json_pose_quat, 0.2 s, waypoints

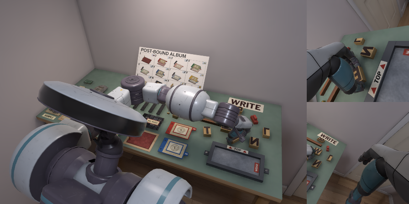R 605 -558 301, 0 0 -100, 100 0 0, 119, tips 21 -14 152, 30 130 154, 6 130 155. L 679 -278 24, 11 14 -98, -86 50 -3, 46, tips 21 -23 153, 30 -89 155, 6 -90 155. Camera -74 -317 817, 65 42 -64, 50 -86 -6
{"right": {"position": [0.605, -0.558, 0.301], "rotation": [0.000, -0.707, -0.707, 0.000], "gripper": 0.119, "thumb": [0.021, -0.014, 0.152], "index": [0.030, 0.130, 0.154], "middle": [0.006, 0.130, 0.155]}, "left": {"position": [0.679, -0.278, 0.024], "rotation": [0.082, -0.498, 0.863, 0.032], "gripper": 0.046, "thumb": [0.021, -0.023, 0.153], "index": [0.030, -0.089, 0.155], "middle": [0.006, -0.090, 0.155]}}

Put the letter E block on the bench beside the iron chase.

{"right": {"position": [0.604, -0.558, 0.300]}, "left": {"position": [0.679, -0.277, 0.023], "gripper": 0.031, "thumb": [0.022, -0.037, 0.151], "index": [0.029, -0.080, 0.153], "middle": [0.006, -0.085, 0.153]}}
